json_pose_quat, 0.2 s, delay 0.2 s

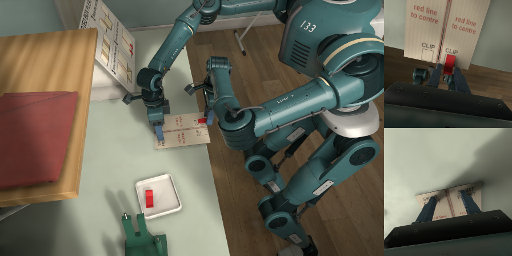R 545 5 16, -5 0 -100, 0 -100 0, 60. L 377 -23 21, 15 -1 -99, 0 -100 1, 30. Base. Camera 505 904 869, -5 -72 -69, -99 12 -4
{"right": {"position": [0.545, 0.005, 0.016], "rotation": [0.000, 1.000, -0.001, -0.023], "gripper": 0.060}, "left": {"position": [0.377, -0.023, 0.021], "rotation": [0.004, 0.997, 0.002, 0.077], "gripper": 0.030}, "base": [0.000, 0.000, 0.000]}

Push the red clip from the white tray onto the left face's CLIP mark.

{"right": {"position": [0.544, 0.005, 0.011], "rotation": [0.002, 1.000, -0.001, -0.027]}, "left": {"position": [0.371, -0.021, 0.037], "rotation": [0.004, 0.997, 0.001, 0.077]}}
